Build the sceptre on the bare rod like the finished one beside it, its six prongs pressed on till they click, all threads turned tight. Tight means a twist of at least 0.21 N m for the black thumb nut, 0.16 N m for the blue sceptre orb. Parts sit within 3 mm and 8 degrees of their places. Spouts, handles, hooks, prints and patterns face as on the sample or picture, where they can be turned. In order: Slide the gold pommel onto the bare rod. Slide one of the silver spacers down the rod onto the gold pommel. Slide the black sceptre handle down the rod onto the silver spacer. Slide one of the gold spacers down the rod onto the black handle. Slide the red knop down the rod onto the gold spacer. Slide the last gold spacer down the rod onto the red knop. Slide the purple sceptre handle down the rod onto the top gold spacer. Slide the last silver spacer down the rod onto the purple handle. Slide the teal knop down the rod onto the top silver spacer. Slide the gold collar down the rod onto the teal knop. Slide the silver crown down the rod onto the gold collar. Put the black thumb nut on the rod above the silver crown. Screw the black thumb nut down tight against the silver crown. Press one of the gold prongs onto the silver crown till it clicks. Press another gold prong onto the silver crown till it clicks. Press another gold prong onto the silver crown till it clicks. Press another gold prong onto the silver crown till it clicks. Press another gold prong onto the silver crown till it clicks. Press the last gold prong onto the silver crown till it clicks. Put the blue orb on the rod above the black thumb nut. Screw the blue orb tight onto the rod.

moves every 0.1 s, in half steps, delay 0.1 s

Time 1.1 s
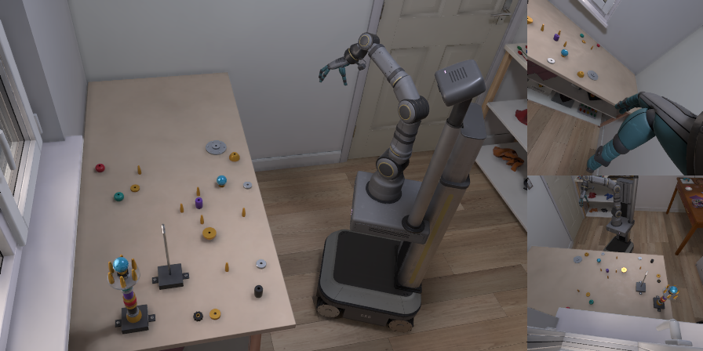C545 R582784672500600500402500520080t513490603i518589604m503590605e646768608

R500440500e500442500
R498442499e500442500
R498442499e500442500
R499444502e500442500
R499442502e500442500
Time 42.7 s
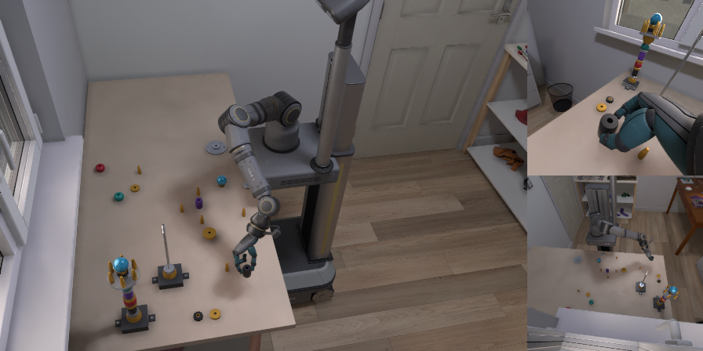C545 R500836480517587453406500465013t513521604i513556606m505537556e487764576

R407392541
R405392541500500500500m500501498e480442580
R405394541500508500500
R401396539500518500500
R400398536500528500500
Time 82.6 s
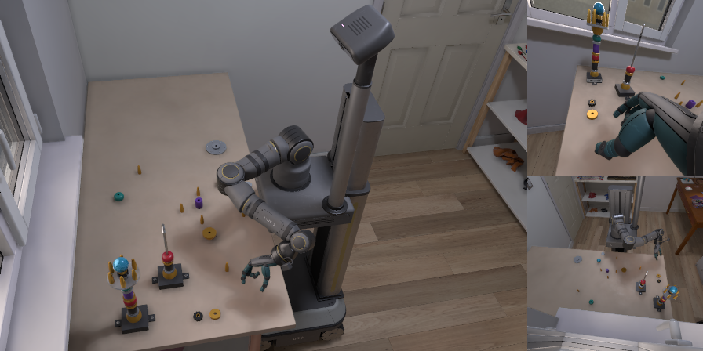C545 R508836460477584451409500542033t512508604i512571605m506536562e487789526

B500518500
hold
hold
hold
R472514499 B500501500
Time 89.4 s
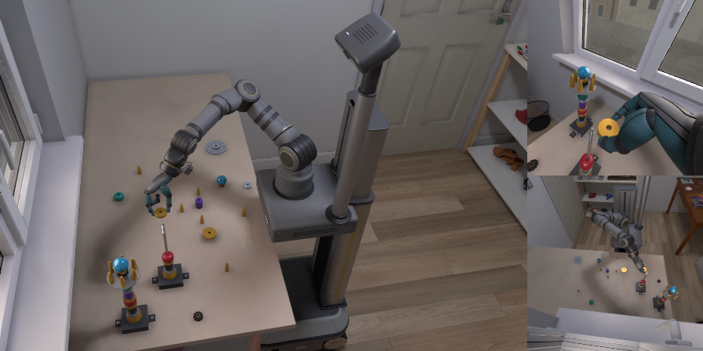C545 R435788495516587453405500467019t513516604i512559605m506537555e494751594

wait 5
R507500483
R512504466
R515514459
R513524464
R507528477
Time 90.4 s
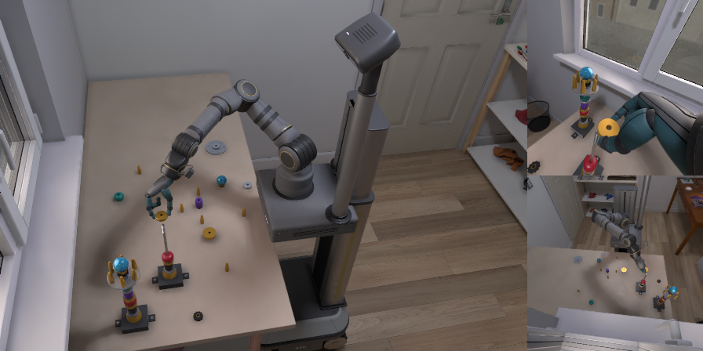C545 R436788491516587453405500468019t513516604i512559605m506537555e493750591

R505528489
R502520496
hold
hold
hold
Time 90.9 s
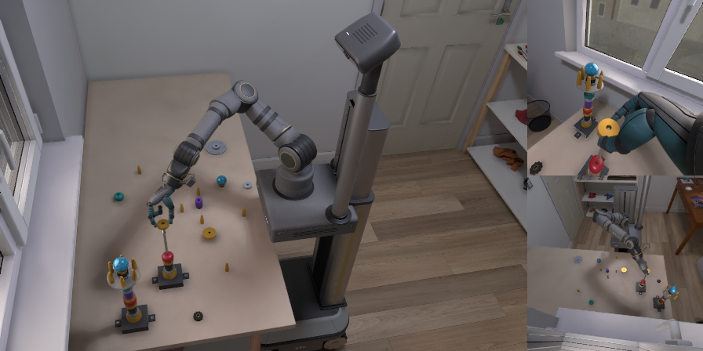C545 R437793488516587453405500468019t513516604i512559605m506537555e493749589

hold
R499522502
R499544502
R500554500e492512499
R500548500
R500532500
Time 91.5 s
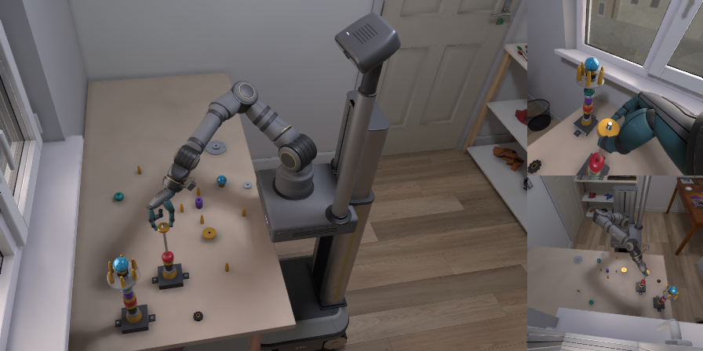C545 R437799488516587453405500468019t513516604i512559605m506537555e492750589

R498520499
hold
hold
R497500501
hold
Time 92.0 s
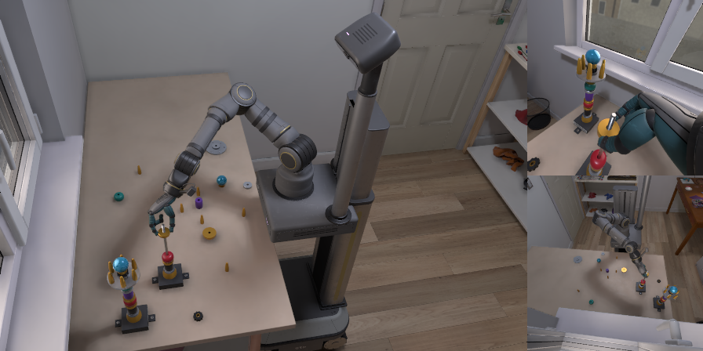C545 R437803488516587453405500468019t513516604i512559605m506537555e491751589

hold
R499526502
R499556502
R501592503e484518491
R502610501e478526486
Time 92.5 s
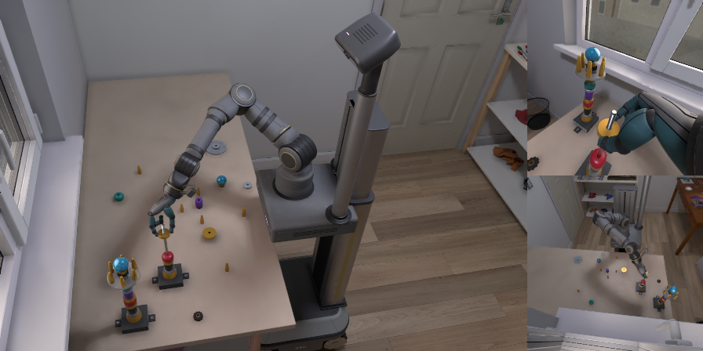C545 R437806488516587453405500468019t513516604i512559605m506537555e491751588

R502612501501500498500e474534485
R500600500e475536487
R500578500
R500554500t500505499i501496499
R500530500t500502500i500499500
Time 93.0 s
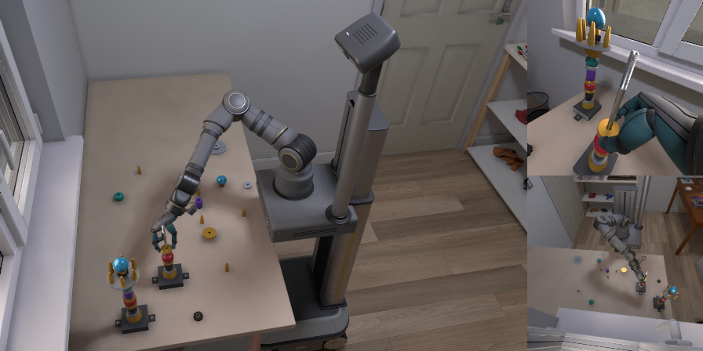C545 R437827488517587453405500468019t513516604i512559605m506537555e486758586

R499514502t500499500i500501500
Rt500498500i500501500
Rt500498500i500502500
Rt500497500i500502500
Rt500495500i500507500m500500501
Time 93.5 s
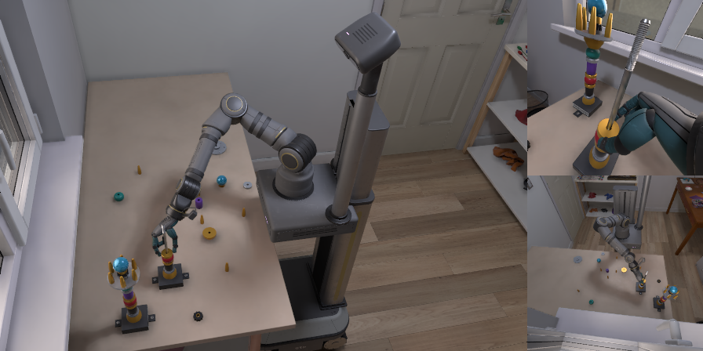C545 R437829488516587453405500468022t513514604i512561605m506537555e485759586

Rt500494500i500508500m500499504
Rt500497500m500500505
Rm500500505
R499498502t500502500i501500500
R493492523m500500502
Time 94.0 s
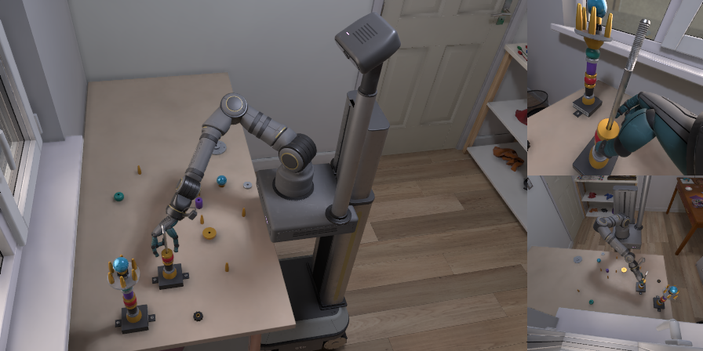C545 R437829488516587453405500468031t513509604i512569605m506537561e485759586

R486484550t500501500i500499500
R485484589500496500500
R495490617500494500500e553492581
R508504636500490500500e565516603
R521516641500488500500e573544615
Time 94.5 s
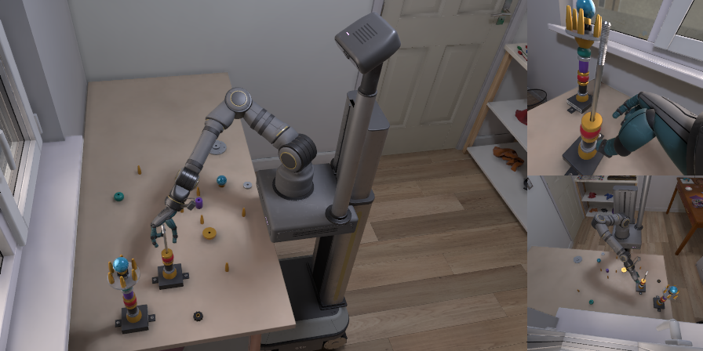C545 R435827501517587453406500466029t513510604i512568605m506537562e492757596

R531526643500488500500e583568617
R537530639500486500500
R540532638500486500500
R540532638500484500500
R542534639500484500500e610592568
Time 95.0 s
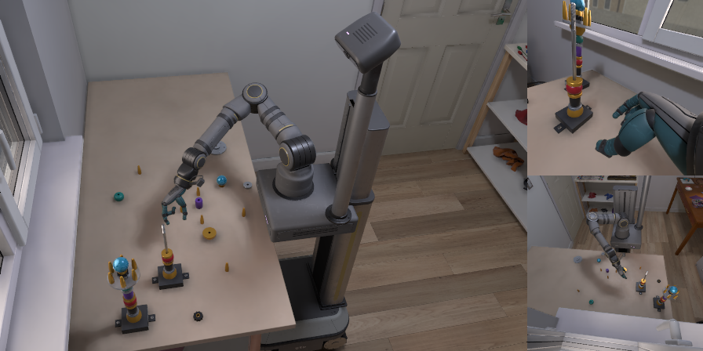C545 R442832528521587454409500459029t513510604i512568605m506537562e510771617

R542534639500484500500e608588552
R543536637500484500500e606582538
R541538636500484500500
R540542634500486500500
R538548626500486500500
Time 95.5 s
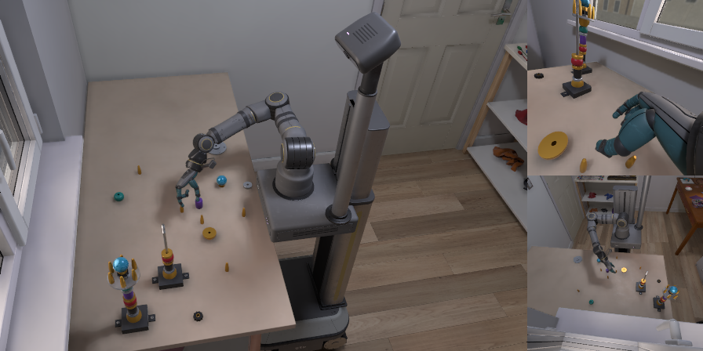C545 R450839555525586456413500450029t513510604i512568605m506537562e531786625

R533550603502488501500
R523550575
R513538542503494499500
hold
hold
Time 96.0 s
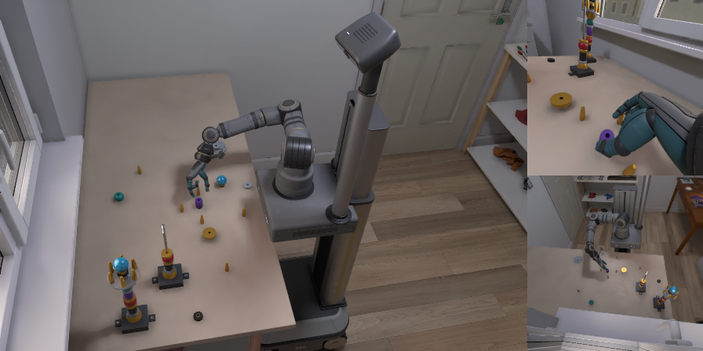C545 R456848572527587458416499445029t513510604i512568605m506537562e538792625

hold
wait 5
R498502499
hold
hold
hold
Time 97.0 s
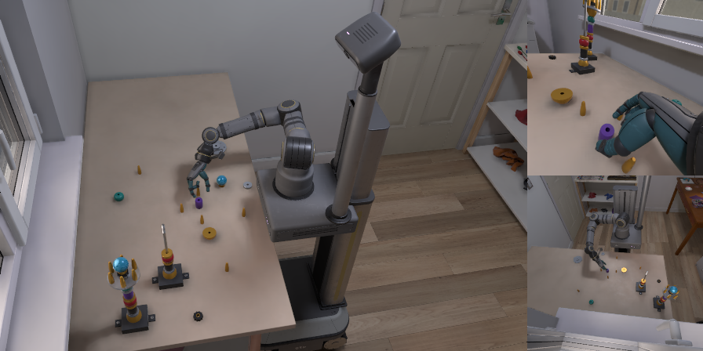C545 R456849572528587459417500444029t513510604i512568605m506537562e538792625

R490522492e491520496
R483544484
R483564484
R488566488t500503500i500497500
R493550495t500505500i500495500
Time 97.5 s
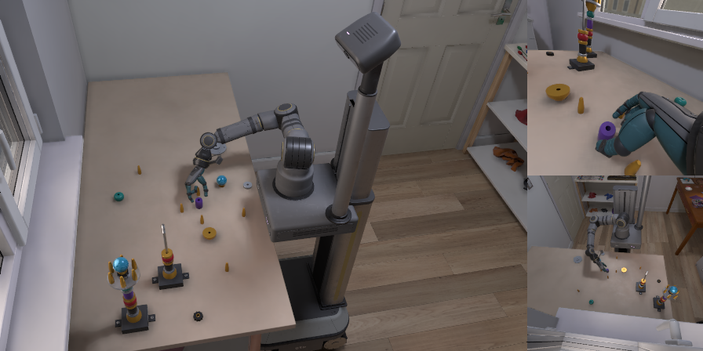C545 R454855571528587459417500444029t513510604i512568605m506537562e535795624

Ri500495500
R498512499t500504500i500494500
Rt500504500i500494500
Rt500504500i500494500
Rt500504500i500494500
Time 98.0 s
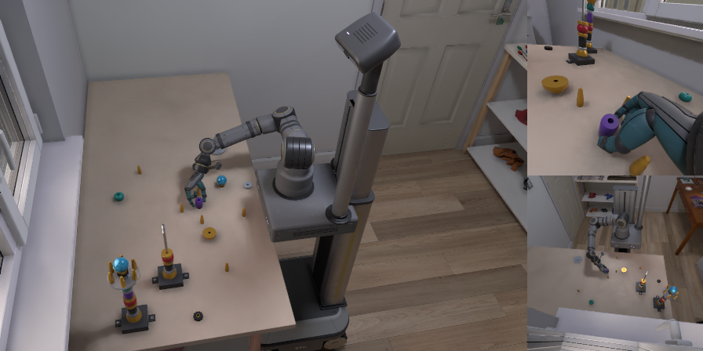C545 R453860570528587459417500444018t513517604i513559606m506537562e534798623

Rt499504500i500494500
Rt499504500
Rt500504499i501495498
Rt501508498i502491497m500500498
R499482497t501512497i502488496m500500497
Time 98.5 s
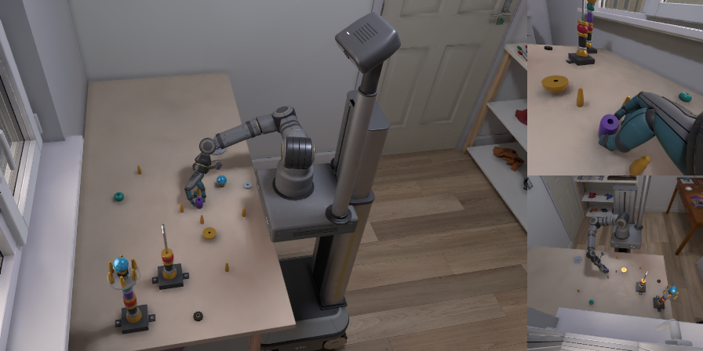C545 R454860570528587459417500444014t513519604i513555605m506537562e534798623

R497452492
R492420473500502500500t501513497i501488497m500500497e497464507
R484398446498504499500
R476390418498506499500m500500497
R468390400498506499500
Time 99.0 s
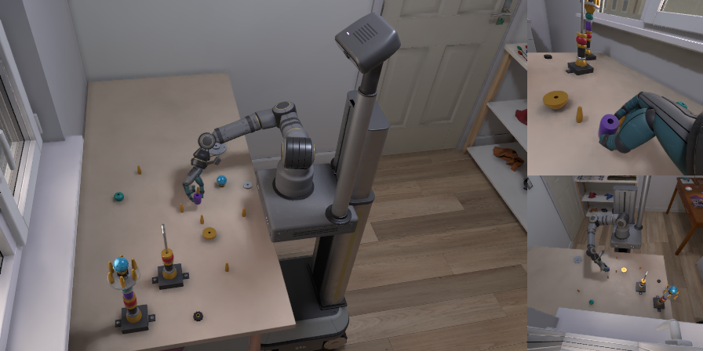C545 R452849566527587458416500445013t513520604i512555605m506537558e533793624

R466394388498506499500
R464398383498506499500t502512497m500500498e427438483
R465400381496508498500
R465400381496508498500
R468402380496510498500m500501498
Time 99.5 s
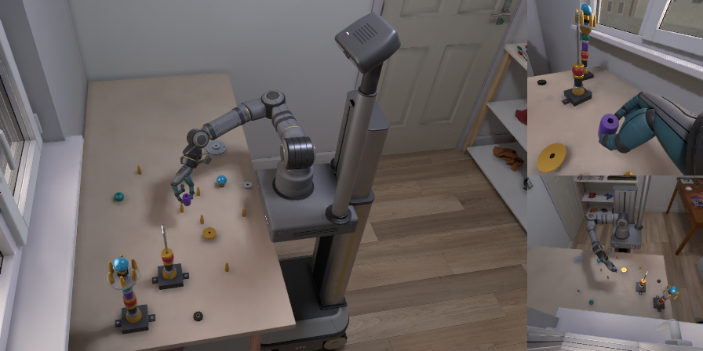C545 R445827542526586456414501450013t514520604i512555605m506537554e518778621

R468400380497510501500
R470400379497510501500
R470400379499510502500e434418434
R474400381500512500500e441418428
R478398380500514500500e449418420
